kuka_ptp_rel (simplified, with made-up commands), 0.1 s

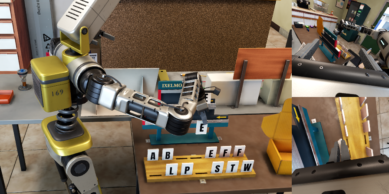R joints 73 54 -75 103 -120 90 70, 503 -292 996, 29 -20 -94, -40 -91 7, 6. L joints -2 32 53 137 -53 88 -21, 269 241 1222, 38 -92 -7, -92 -39 8, 110. Torso joints 475. Base. Camera -347 -1195 1804, 45 74 -50, 87 -50 4

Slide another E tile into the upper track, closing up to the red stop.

R: PTP_REL {A1 2.08, A2 -3.26, A3 -0.11, A4 -4.46, A5 0.28, A6 1.25, A7 -1.73}
R: GRIP(0.0)
L: PTP_REL {A1 -0.22, A2 -0.33, A3 0.04, A4 0.08, A5 -0.09, A6 0.17, A7 -0.26}
SET_torso({t1 1.7})
